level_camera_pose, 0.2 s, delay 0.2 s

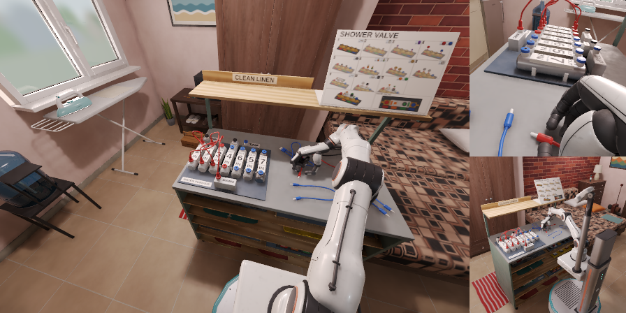R 367 661 563, -19 90 -40, -92 -2 39, 11, tips 24 44 155, 25 90 157, 9 62 106, -14 57 94, -30 55 85. Base. Head 14 43. Camera 1541, 0 69 73, 100 0 0
R592665391481590460408498539011t500500500i500500500m500500500r500500500l500500500 B500500500 E500500

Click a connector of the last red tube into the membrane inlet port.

R590668391480590461409498542011
